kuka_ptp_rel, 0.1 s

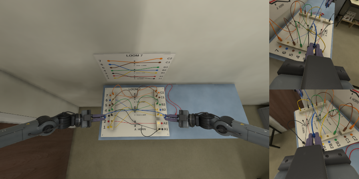R joints 61 75 -120 113 -2 24 36, 305 -203 146, 15 86 -50, 99 -17 0, 10. L joints 63 74 -122 113 -1 23 36, 306 198 146, 15 -85 -50, -99 -17 0, 10. Torso joints 573. Base. Head 0 69. Camera 216 0 860, 36 0 -93, 0 -100 0

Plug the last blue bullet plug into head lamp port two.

R: PTP_REL {A1 0.33, A2 -1.75, A3 -0.85, A4 -2.07, A5 1.17, A6 0.61, A7 0.84}
R: GRIP(0.0)
L: PTP_REL {A1 -0.34, A2 -2.07, A3 0.66, A4 -2.85, A5 0.44, A6 1.00, A7 1.15}
L: GRIP(0.4)
